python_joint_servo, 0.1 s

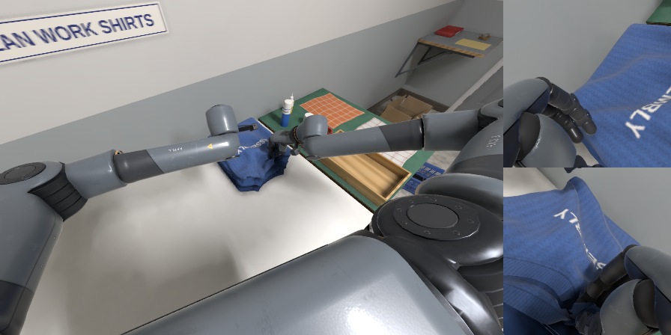R joints 53 93 -86 121 47 -20 42, 533 -285 93, 4 2 -100, 88 47 5, 0, tips 16 44 121, 25 59 125, 6 59 125, -13 52 121. L joints 75 27 -80 98 41 -80 89, 576 -96 160, -1 0 -100, -100 4 1, 34, tips 17 -23 123, 26 -72 124, 6 -74 124, -15 -72 121. Torso joints 678. Base. Head -20 53. Camera 120 -26 624, 57 -21 -80, -34 -94 0
right.servo_j([0.933, 1.616, -1.503, 2.109, 0.818, -0.345, 0.735])
right.gripper.move(0.000)
right.move_thumb(0.016, 0.044, 0.121)
right.move_index(0.025, 0.059, 0.125)
right.move_middle(0.006, 0.059, 0.125)
right.move_ring(-0.013, 0.052, 0.121)
left.servo_j([1.301, 0.470, -1.390, 1.708, 0.707, -1.395, 1.554])
left.gripper.move(0.034)
left.move_thumb(0.017, -0.023, 0.123)
left.move_index(0.026, -0.072, 0.124)
left.move_middle(0.006, -0.074, 0.124)
left.move_ring(-0.015, -0.072, 0.121)
torso.move(0.678)
base.move(0.000, 0.000, 0.000)
head.move(-0.352, 0.921)

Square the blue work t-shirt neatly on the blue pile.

right.servo_j([0.934, 1.615, -1.503, 2.108, 0.820, -0.345, 0.734])
right.move_thumb(0.021, 0.070, 0.107)
right.move_index(0.023, 0.038, 0.116)
right.move_middle(0.006, 0.048, 0.120)
right.move_ring(-0.013, 0.053, 0.120)
left.servo_j([1.315, 0.418, -1.379, 1.581, 0.722, -1.379, 1.538])
left.gripper.move(0.031)
left.move_thumb(0.017, -0.024, 0.123)
left.move_index(0.026, -0.069, 0.124)
left.move_middle(0.006, -0.070, 0.124)
left.move_ring(-0.015, -0.070, 0.121)
head.move(-0.350, 0.922)
